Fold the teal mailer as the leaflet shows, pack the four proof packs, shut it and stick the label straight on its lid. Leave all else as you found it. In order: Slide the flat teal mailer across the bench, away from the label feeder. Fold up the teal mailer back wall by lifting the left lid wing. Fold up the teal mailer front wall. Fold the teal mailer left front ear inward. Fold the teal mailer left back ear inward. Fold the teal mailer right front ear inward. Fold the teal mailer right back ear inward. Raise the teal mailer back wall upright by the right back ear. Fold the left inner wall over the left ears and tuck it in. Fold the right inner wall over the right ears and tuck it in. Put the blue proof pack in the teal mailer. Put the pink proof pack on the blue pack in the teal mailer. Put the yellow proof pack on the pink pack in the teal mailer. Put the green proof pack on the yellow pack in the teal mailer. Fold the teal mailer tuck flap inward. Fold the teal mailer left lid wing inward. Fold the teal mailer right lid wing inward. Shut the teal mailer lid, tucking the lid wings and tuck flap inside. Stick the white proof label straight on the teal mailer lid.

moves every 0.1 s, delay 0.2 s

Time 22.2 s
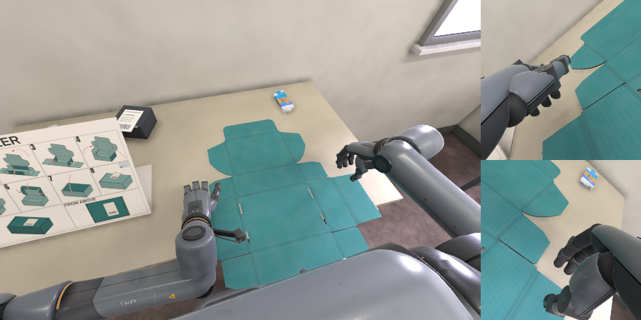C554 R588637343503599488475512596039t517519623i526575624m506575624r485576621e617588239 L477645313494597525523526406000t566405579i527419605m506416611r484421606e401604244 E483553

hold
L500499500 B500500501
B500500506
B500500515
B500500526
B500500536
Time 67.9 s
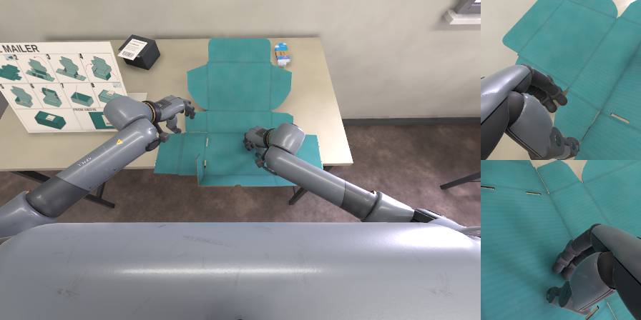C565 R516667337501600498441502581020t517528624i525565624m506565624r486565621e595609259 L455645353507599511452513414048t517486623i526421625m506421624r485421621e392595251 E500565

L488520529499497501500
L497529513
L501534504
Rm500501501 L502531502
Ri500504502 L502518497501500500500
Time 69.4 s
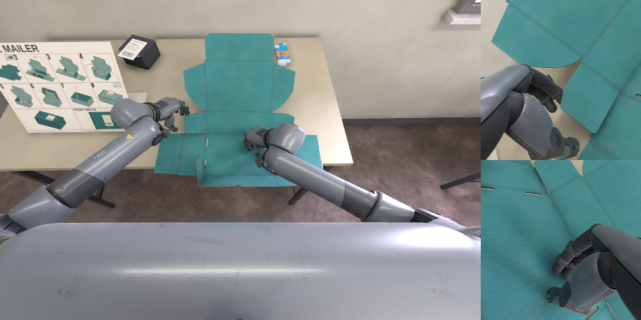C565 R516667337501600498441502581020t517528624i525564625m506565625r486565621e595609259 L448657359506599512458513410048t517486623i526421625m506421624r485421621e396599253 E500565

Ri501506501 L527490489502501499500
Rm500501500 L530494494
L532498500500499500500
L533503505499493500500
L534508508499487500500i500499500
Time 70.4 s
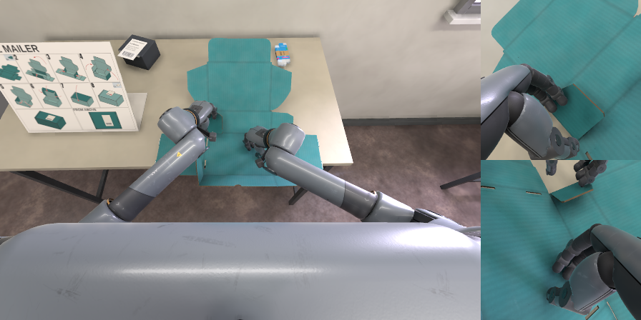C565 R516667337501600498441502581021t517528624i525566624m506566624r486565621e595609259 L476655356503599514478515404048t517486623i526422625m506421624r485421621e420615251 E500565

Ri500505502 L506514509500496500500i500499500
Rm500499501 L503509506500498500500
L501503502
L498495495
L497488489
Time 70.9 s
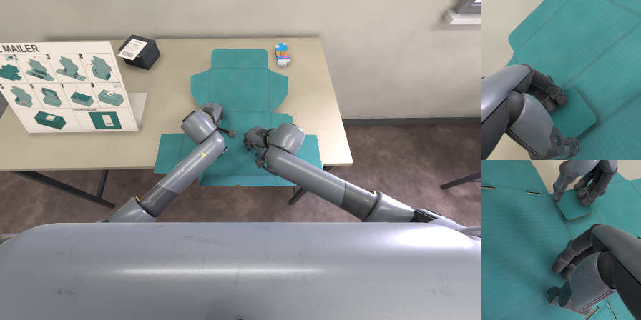C565 R516667337501600498441502581020t517528624i525565625m506565625r486565621e595609259 L482662360502599514491514401048t517486623i526421625m506421624r485421621e430618254 E500565

L496485486e490499490
L497486487
L498492492
hold
Rm500500499
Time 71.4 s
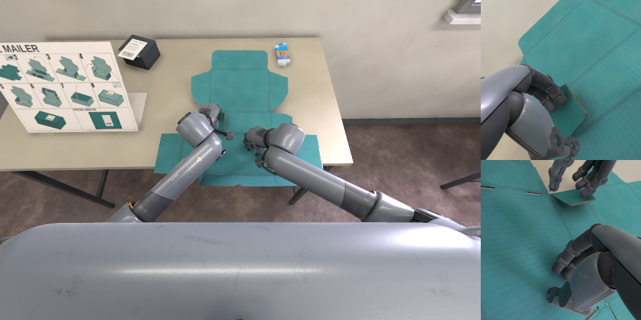C565 R516667338501600498441502581020t517528624i525565625m506565625r486565621e595609259 L480656354502599514491514401048t517486623i527421625m506421624r485421621e427618250 E500565

L501501502
hold
hold
L500493497501504500500t500506500i501494500m500494500r499494500
Rm500500501 L500485493502508500500t500511500i501487500m500488500r499489500
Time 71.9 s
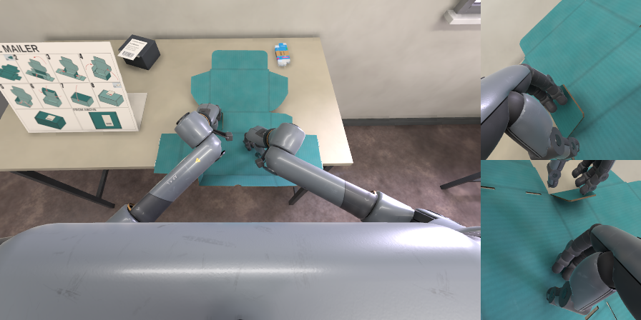C565 R516667337501600498441502581020t517528624i525565625m506565624r486565621e595609259 L480655354501599514491514401048t517486623i527421625m506421624r485421621e427618249 E500565

L500482490503510499500t500516500i502484500m500484500r499484500
Ri501506501 L501482491503511499500t500517500i502483500m500483500r499485499
L500482491503511500500t500517499i501488500m500485500r498483500
L501483490503510499500i501493499m500488500r499488500
L503490481504508498500t501506499i500496499
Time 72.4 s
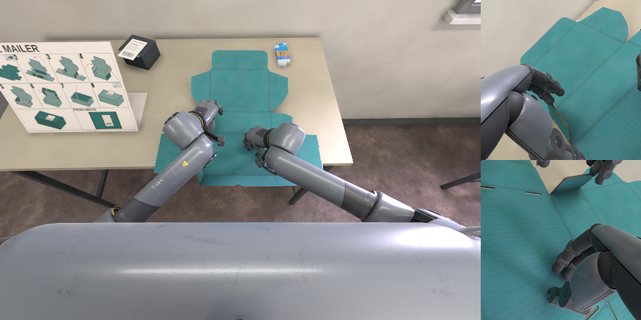C565 R516667337501600498441502581020t517528624i525565625m506565625r486565621e595609259 L481646349505598518476519405087t516504623i528400625m506402625r483403621e420616247 E500565

L505498472505507497500
L507503467506507497500
L507503467507507497500
L507503467506506497500
Ri500506502 L507504467506506497500
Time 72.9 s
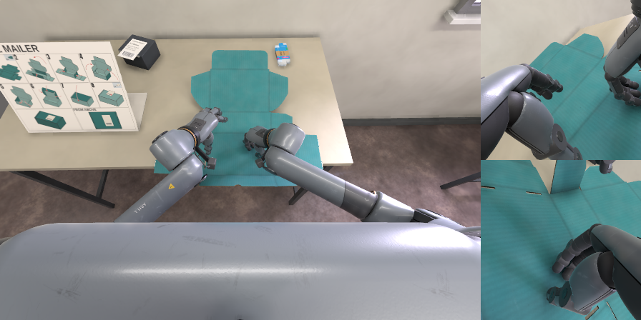C565 R516667337501600498441502581020t517528624i525565624m506565624r486565621e595609259 L483643336512596527463529412096t517513622i529395624m506393625r482393621e413613235 E500565

L507503467506507497500
L507503467506507497500
L506503468506507496500
L506504470506506497500
L504503482504504498500
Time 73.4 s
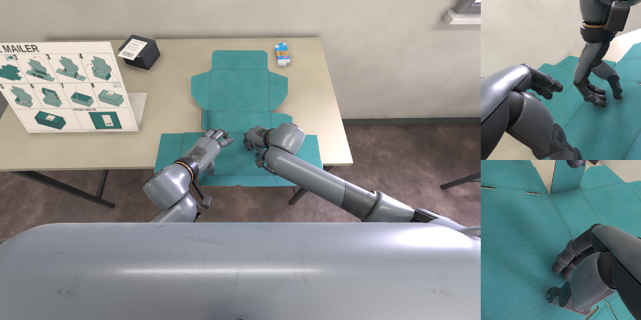C565 R516667337501600498441502581020t517528624i525565625m506565625r486565621e595609259 L487643318521591536455542421096t517513622i529394624m506393625r482393621e412606214 E500565

L502501495
L500501502
hold
Rm500501500
hold
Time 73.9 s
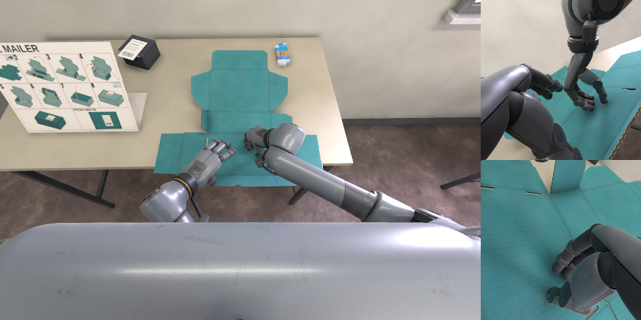C565 R516667337501600498441502581020t517528624i525565625m506565625r486565621e595609259 L488644311525588540453547425096t517513622i529394624m506393625r482393621e413602204 E500565

L500504496
L500511487
L500519485499501500500
L500526493498501501500
L500522509497499502500
L500509525496497503500
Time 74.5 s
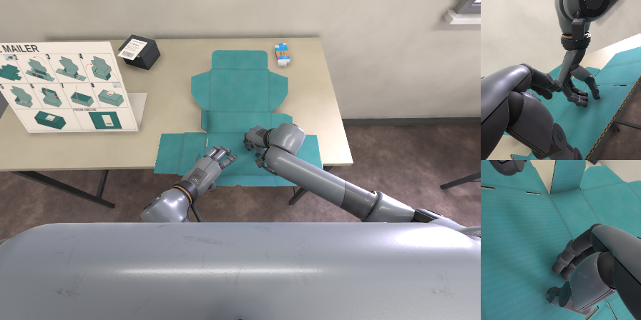C565 R516667337501600498441502581021t517528624i525565625m506565625r486565621e595609259 L488648307525589539452547425096t517513622i529394624m506393625r482393621e415600199 E500565

L500500529493496504500e489516537
L500499524491495505500e488513537
Ri500505502 L501500518490495505500t499498501
L501500516490495505500
L501503511490496506500
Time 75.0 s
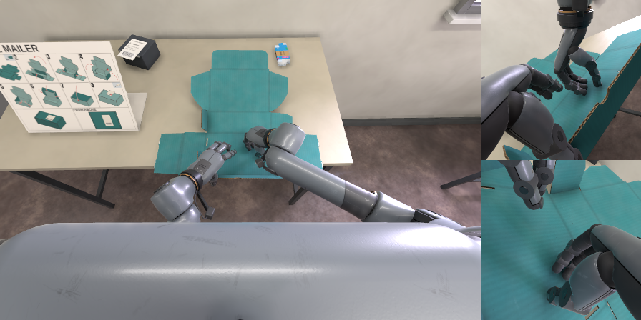C565 R516667337501600498441502581021t517528624i525565625m506565625r486565621e595609259 L488653315518593531454536419096t518514621i529394624m506393625r482393621e414607212 E500565

L500509505489496506500t499498500
L500514501488495505500
L500515500488495505500
Ri501506501 L499514500489495505500
L499515499489496505500
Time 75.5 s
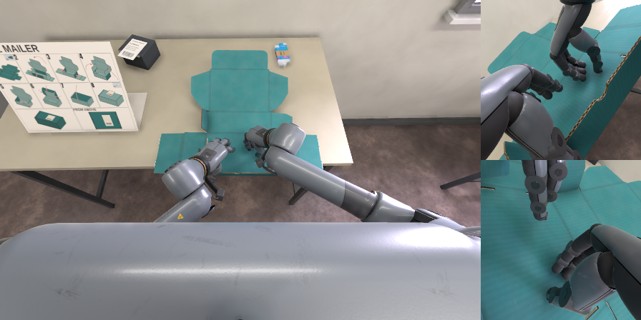C565 R516667337501600498441502581020t517528624i525565625m506566625r486565621e595609259 L488657318506599513459514410096t517512622i529394624m506393625r482393621e415612224 E500565

L500515501491497504500t500500501
L500514504t500501500
L501514506
L501516508
L500513506t500498501
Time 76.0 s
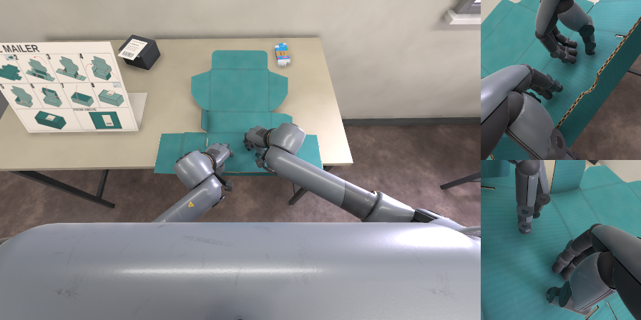C565 R516667338501600498441502581021t517528624i525565625m506566625r486565621e595609259 L488664317499600497464496407096t516514621i529394624m506393625r482393621e420615230 E500565

Ri500505501 L499511502t501498501
L498512499t501497500
L498514498
L498515498t500499500
Lt500499501
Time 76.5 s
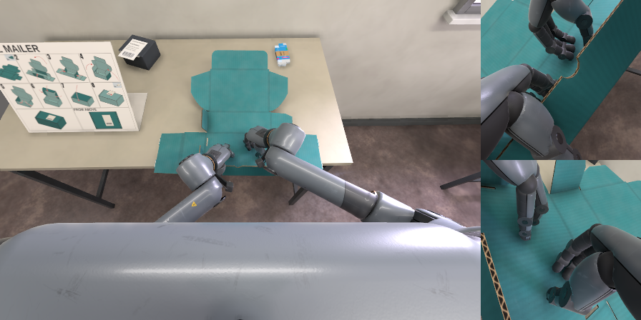C565 R516667338501600498441502581021t517528624i525566625m506566625r486565621e595609259 L488668319499600499464499407096t517512622i529394624m506393624r482393621e421616231 E500565

Lt500498501m500500502
Ri500503501 Lm500501503
hold
hold
Ri500502501 Lt500501499
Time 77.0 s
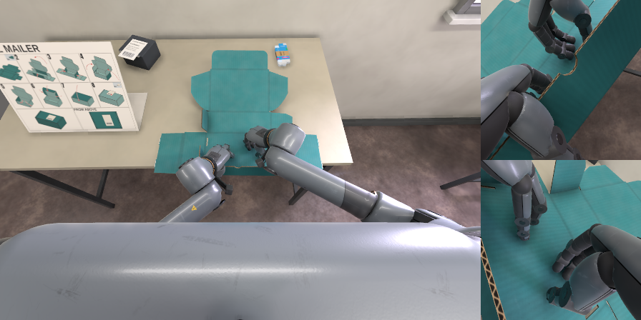C565 R517667338501600498442502581021t517528624i525566625m506566625r486565621e595609260 L488668319500600502464502407096t518509623i529394624m506392623r482393621e421615229 E500565

Lm500501503
hold
Lt500500499
Ri500502501 Lt500498501m500501502
Ri500501501 Lt500498501
hold
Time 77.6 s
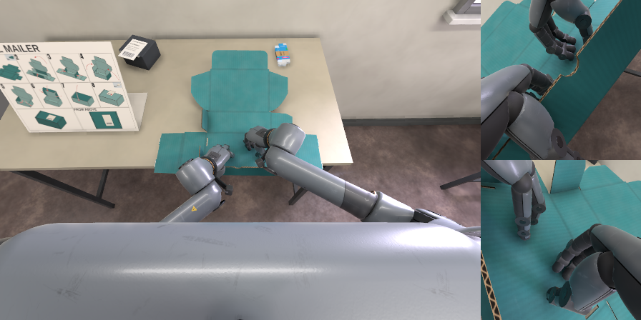C565 R516667338501600498442502581021t517528624i525566625m506566625r486565621e595609260 L488668319500600503464503407096t518509622i529394624m506393625r482393621e421615229 E500565

hold
hold
Ri500501500 Lt499501499m500501501
hold
Lm500502501
Ri500500501 Lt500499500
Rm500499500
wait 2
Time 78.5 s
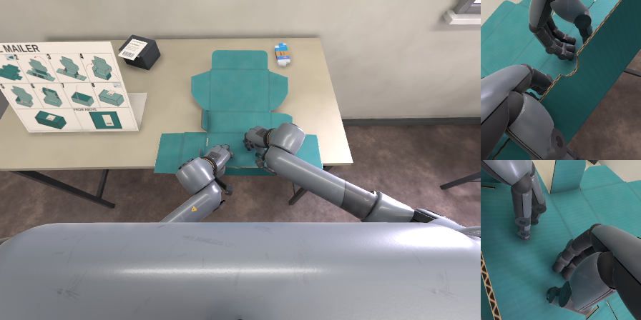C565 R516667338501600498442502581021t517528624i525566625m506565625r486565621e595609260 L488668319500600503464502407096t517507622i529394624m506392624r482393621e421615229 E500565

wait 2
Rm500501500
Ri500499500
hold
R502512499t500498500i500501500m500502500r500502500
R501499500498499498500t500493500i501508500m500507500r499508500
R499483502499498499500t500488500i501516500m500512500r499511500
R500465503501498501500t500488500i501515500m500511500r499511500
R507456498502498501500i501507500r499508500
R517458489503499502500m500503500 Lm500502503
R525464483504500504500i500498500
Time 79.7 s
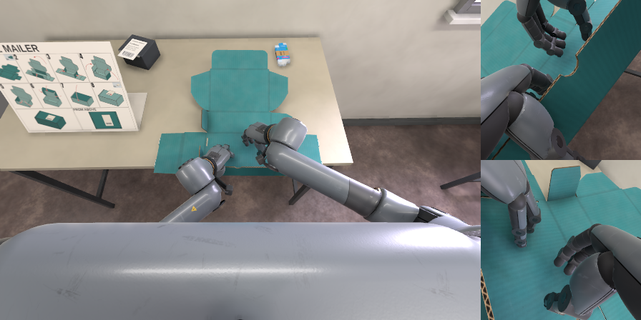C565 R516659337501600499440502580043t517518624i526579625m506576625r485575621e597607260 L488668319500600502464502407096t517507622i529394624m506393624r482393621e421615228 E500565

R531476476504501504500
R536488472505502504500 Lt501500501m500501502
R538496469505503504500
R538500468504504504500
R532501473504503504500
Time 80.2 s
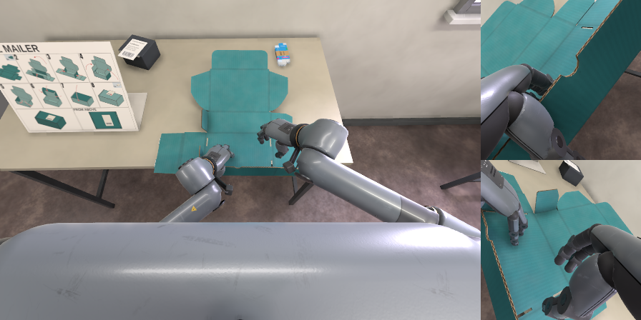C565 R530642327495600507440491580048t517514624i526579625m506579625r484580621e612597244 L488668319500600503464503407096t518507622i529394624m506394625r482393621e420615228 E500565

R524502481503502502500 Lt500501499
R514502491501501501500 Lm500501501
R505502498
Lt499500500m500501501
hold
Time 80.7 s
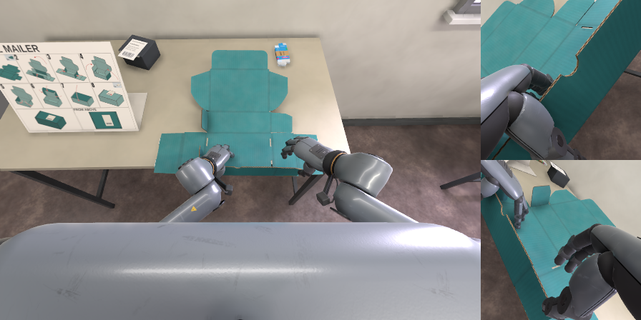C565 R544641314490598514444482581048t516514624i526579625m506579625r484580621e620583222 L488668319500600503464503407096t518508622i529394624m506393625r482393621e420615228 E500565

hold
hold
R500502503
R500503505
hold
hold
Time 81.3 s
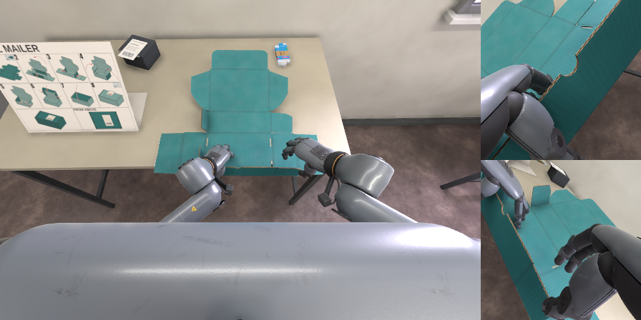C565 R544642313490598514444483581048t516514624i526579625m506579625r484580621e620582221 L488668319500600502464502407096t518508622i529394624m506393624r482393621e421615228 E500565

hold
hold
Lm500500503
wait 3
Lm500500501
hold
hold
Lm500500501
hold
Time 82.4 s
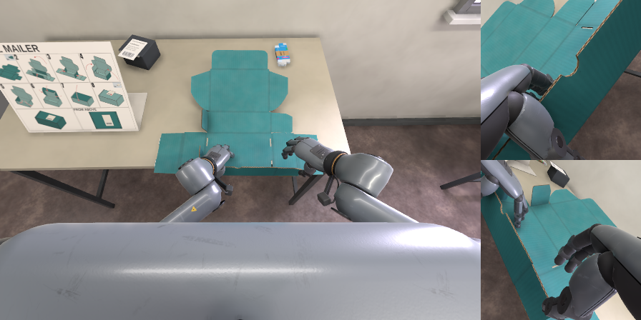C565 R544642314490598514444483581048t516514624i526579625m506579625r484580621e620583222 L488668319500600503464503407096t518508622i529394624m506393625r482393621e421615228 E500565

hold
Lm500500501
hold
hold
hold
hold
hold
hold
Lm500500502
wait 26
R499509502
R497516502
R496520502
R496520502
R497519501
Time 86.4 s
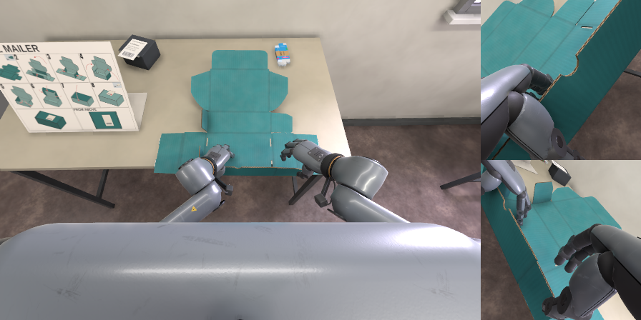C565 R543646314490599514444483581048t516514624i526579625m506579625r484580621e618585222 L488668319500600503464502407096t518508622i529394624m506393624r482393621e421615228 E500565

R497518502
R496511511 Lt501500500
R496504520 Lm500501502
R498501526
R498501529500499500500
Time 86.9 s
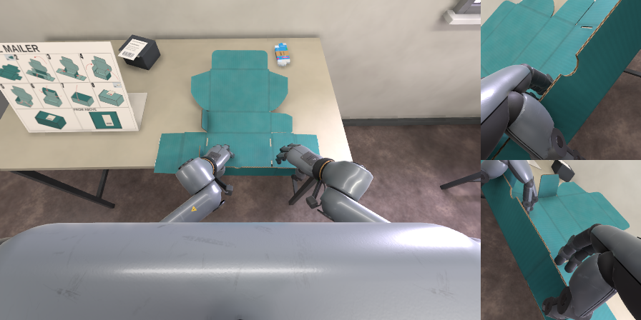C565 R541654316490598514444483581048t517514624i526579625m506579625r484580621e614591222 L488668319500600503464502407096t518508622i529394624m506392624r482393621e421615228 E500565

R495502530500497500500 Lt499499500
R489503530500496500500t500501500 Lt499501500
R483502526500495500500 Lt499504500
R478501520500494500500t500502500 Lt499505500
R474500514500494500500 Lm500500502
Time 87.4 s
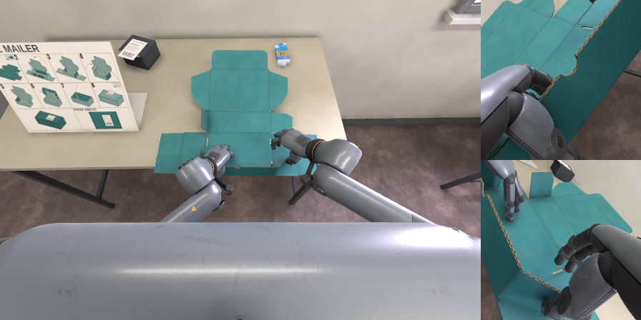C565 R538654330490598514441483579050t517513624i526579625m506579625r484580621e614595237 L488668319500600503464502407096t518508622i529394624m506393625r482393621e420615228 E500565

R472499508499495499500t499503500 Lt500502500
R471500503497497497500
R471501498495499496500t500504500
R474502493493500495500
R477502490493500495500 Lt499500500
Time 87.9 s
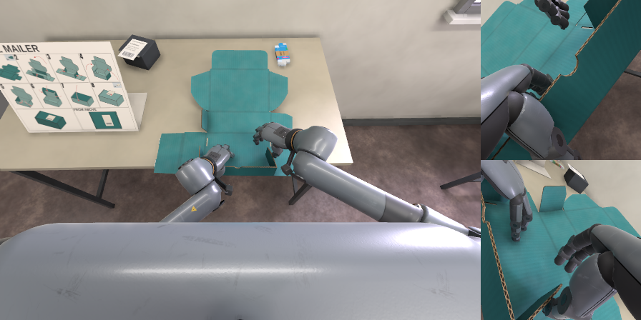C565 R524654334492599510434487574049t516514624i526579625m506579625r484580621e608600249 L488668319500600503464503407096t517513622i529394624m506393625r482393621e420615228 E500565

R482501489496500496500t501502500
R487501489498500498500 Lm500499501
R492502491t502500500
R494501495 Lt500499500
hold
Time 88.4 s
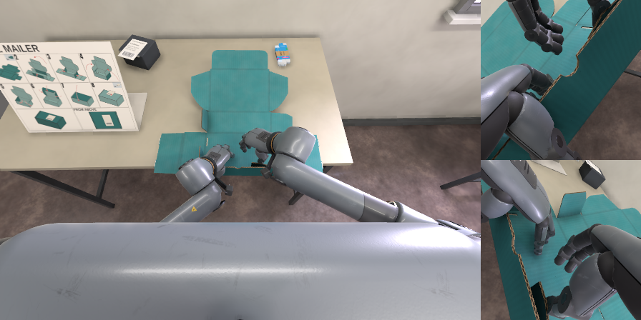C565 R514654327498600503434497575046t516517624i526579625m506579625r484580621e601606253 L488668319500600503464503407096t517514621i529394624m506393625r482393621e421615228 E500565

R501502504t501499500
R515502516502500502500t501498500 Lt500499500
R530501528504501504500 Lt500498500
R536501523505504505500 Lt500498500
R534501512505507504500t500499500 Lt500497501m500500502
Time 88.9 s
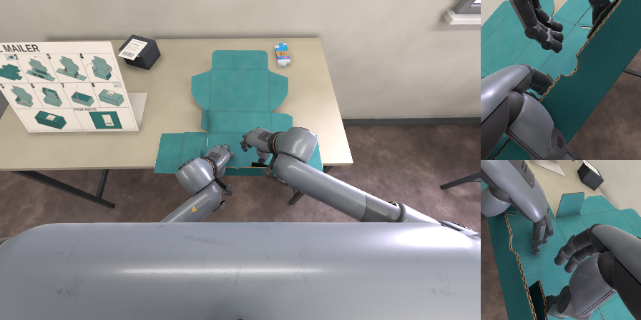C565 R517654330496600505434494575047t518516624i526579625m506579625r484580621e602605253 L488668319500600503464503407096t517512621i529394624m506392624r482393621e421615228 E500565

R532501504504508503500t499499500
R530499504504508503500 Lt500497501
R522491508
R514482511501502501500
R509477514
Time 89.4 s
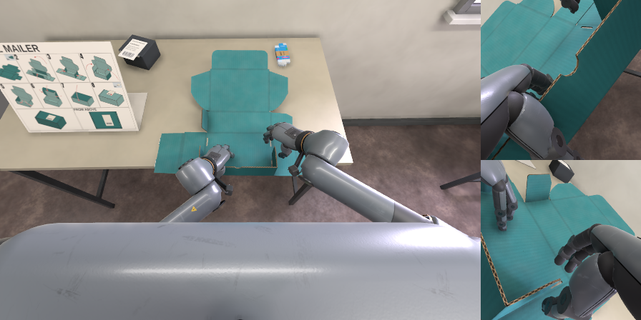C565 R534653334491599514444483581048t517514624i526579625m506579625r484580621e610600243 L488668319500600503464503407096t517509622i529394624m506392625r482393621e421615228 E500565

R508479514500499500500 Lm500500501
R510490519502494504500
R513502525505489508500
R515507529507486510500
R514507527507486510500
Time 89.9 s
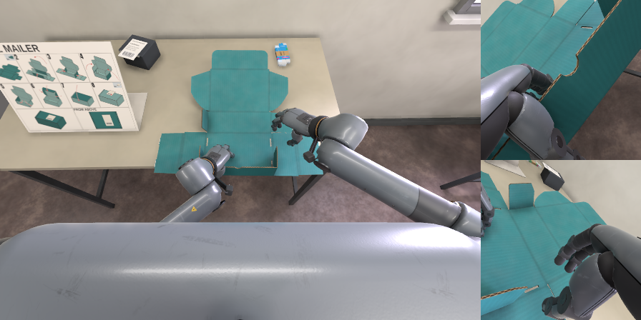C565 R539644342485598516440478577048t517514624i526579625m506579625r484580621e616592247 L488668319500600503464503407096t517508622i529394624m506392624r482393621e421615228 E500565

R512506522505490508500
R508505515503494505500
R500504510502495504500
R504504510502496503500e499457540
R509504513502497502500e495456540
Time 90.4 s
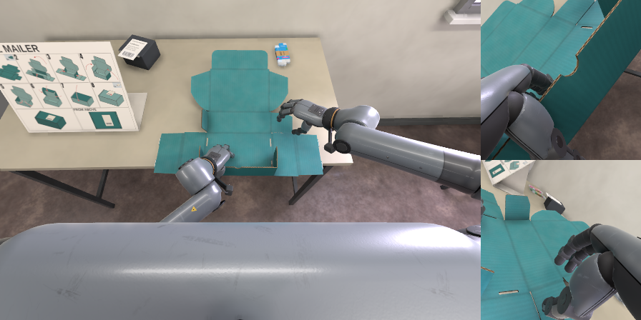C565 R544646352468592522431462561048t517514624i526579625m506579625r484580621e623573263 L488668319500600503464502407096t517508622i529394624m506393624r482393621e421615228 E500565

R512504514502497503500e490465536 Lt501500500
R512505519504492506500e485480534
R514507525506488508500e480496534
R514509527506486509500
R513509528507485510500
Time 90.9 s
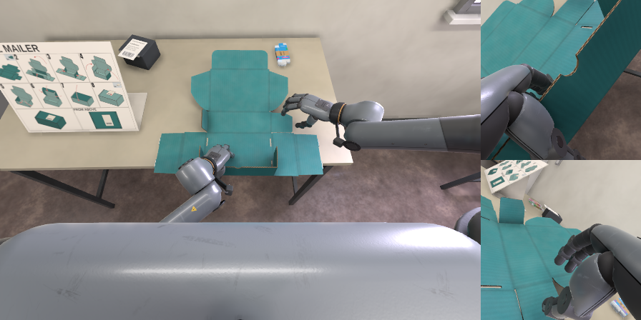C565 R548646360458587525429451551048t517514624i526579625m506579625r484580621e620555283 L488668319500600503464502407096t518508622i529394624m506393624r482393621e421615228 E500565

R513508528507486510500 Lt499500500
R513507528507487509500
R509504520505491506500
hold
R501501504500500501500 Lm500500502
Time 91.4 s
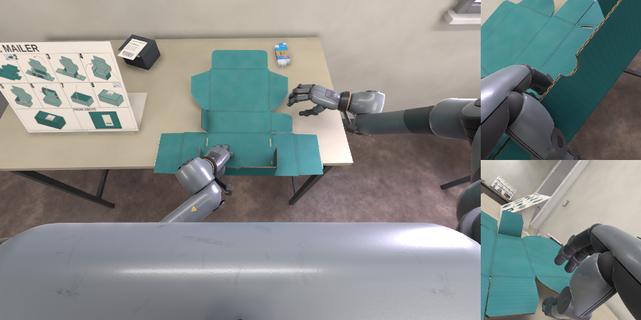C565 R554649372438575522429434525048t517514624i526579625m506579625r484580621e605567297 L488668319500600503464502407096t518508622i529394624m506393624r482393621e420615228 E500565

R501501503
hold
hold
hold
hold
hold
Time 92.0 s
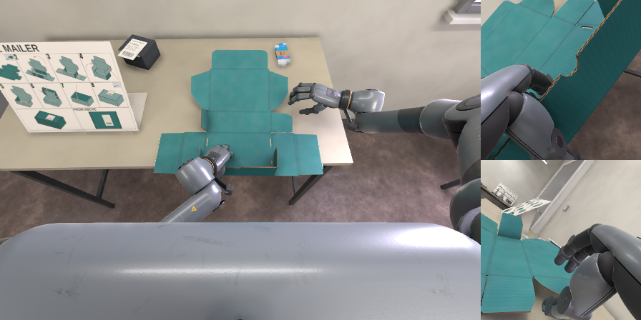C565 R554649373437574521429433524048t517514624i526579625m506579625r484580621e601571298 L488668319500600503464503407096t518508622i529394624m506393624r482393621e421615228 E500565

hold
hold
hold
hold
hold
hold
hold
hold
hold
hold
hold
Lm500500502
hold
hold
hold
hold
hold
hold
hold
hold
hold
hold
hold
hold
Lm500499501
hold
hold
hold
hold
hold
hold
hold
hold
hold
hold
hold
Lm500500502
hold
hold
hold
hold
hold
hold
Lm500500501
hold
hold
hold
hold
Lm500500502
hold
hold
hold
hold
hold
hold
hold
hold
hold
hold
hold
hold
hold
hold
hold
hold
Lm500500502
hold
hold
hold
hold
hold
hold
hold
hold
Lt499500500
hold
hold
hold
hold
hold
hold
Lt501500500
hold
hold
hold
hold
hold
hold
hold
hold
hold
Lt499500500
hold
hold
hold
hold
hold
hold
hold
hold
hold
Lt501500500
hold
hold
hold
hold
Lt499500500
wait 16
Lm500500501
hold
R498508503t500496500i500504500m500504500r500504500
R495519503
R492528503500500500500
R492530503
R490523503
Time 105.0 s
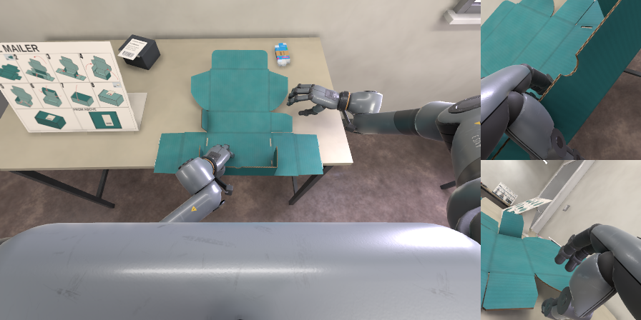C565 R554653373437574521429433524053t517512624i527582625m506582625r484582621e599574299 L488668319500600502464502407096t517508622i529394624m506392624r482393621e420615228 E500565

R488511502
R486502501 Lm500501502
R486498500
R488493498e511482503
R491484493499500499500
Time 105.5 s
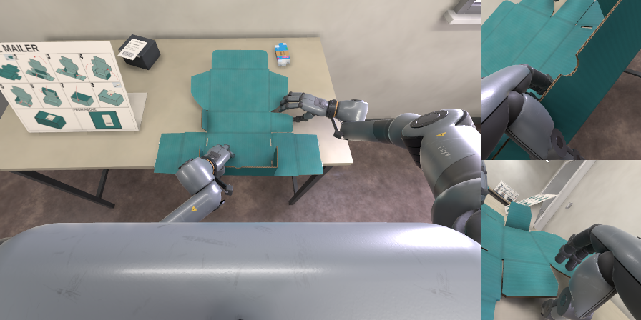C565 R548661373437574521430433524056t517511624i527583625m506583625r484583621e592582298 L488668319500600502464502407096t517508622i529394624m506393624r482393621e421615228 E500565

R489479489498498495500 Lt501500500
R482478488497495491500t501502500
R479482490496493489500
R480489494497492490500 Lm500500503
R481494497498493492500t501503500
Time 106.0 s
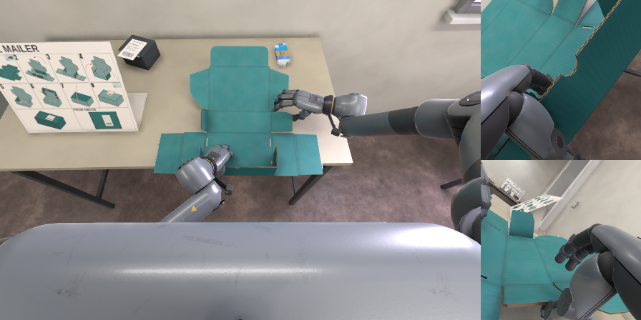C565 R541652368442579518424439522058t516509623i527583625m506583625r484583621e602567299 L488668319500600503464502407096t518508622i529394624m506393624r482393621e420615228 E500565

R483495498498494493500 Lt499500500
R479496498497493492500t501503500
R472498499497490489500 Lm500500501
R466502501498489488500
R466506504499490491500e468494520
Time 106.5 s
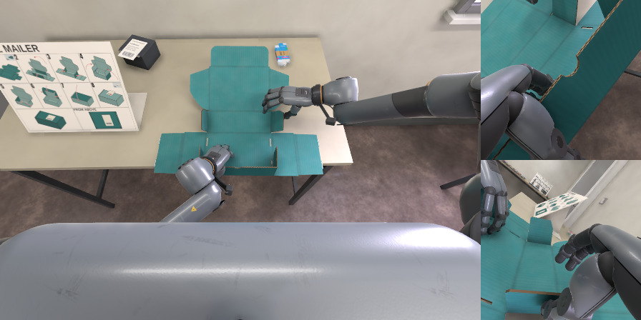C565 R531648365454588508413453514056t517510623i527583625m506583625r484583621e600557304 L488668319500600503464503407096t518508622i529394624m506393625r482393621e420615228 E500565

R470511507499492495500 Lm500500501
R475515509500496498500
R480518510t500502501
R485518510
R489517509
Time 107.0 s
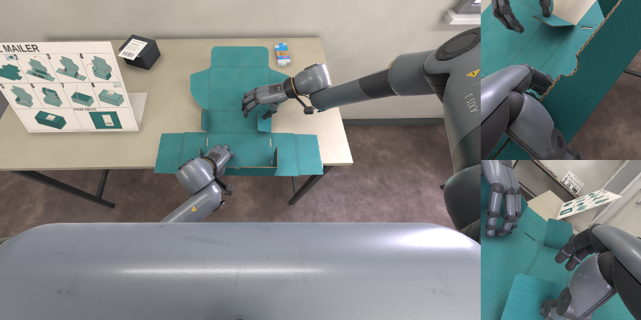C565 R515651365466594500406466500056t517511623i527583625m506583625r484583621e585556312 L488668319500600503464503407096t518508622i529394624m506393625r482393621e421615228 E500565

R493517509t500501500
R496513507
R499508504
R504498500t500500499
R511487496t500499499
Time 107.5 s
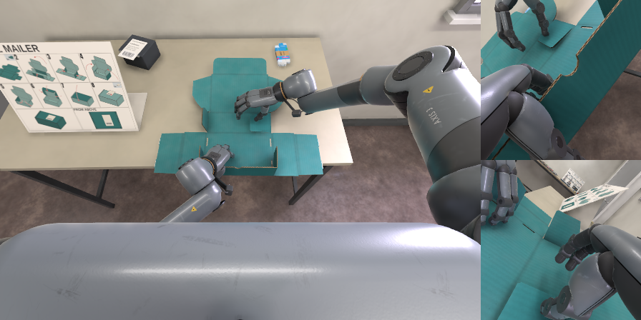C565 R510659369466594500406466501054t517512624i527583625m506583625r484583621e577565313 L488668319500600503464503407096t518508622i529394624m506393625r482393621e421615228 E500565

R517480494
R518479492t499498500
R522485492499500496500
R528497491499500490500
R533507490499500485500e514481495
